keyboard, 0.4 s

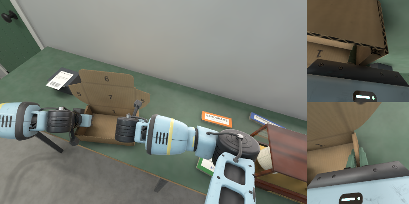R -40 595 322, 8 82 57, 100 -5 -7, 10. L -269 618 346, 5 84 54, -100 0 9, 10. Base. Camera 1500, 5 80 59, 100 -6 0

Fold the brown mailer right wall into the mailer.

R> d1 f13 x2 L> x1
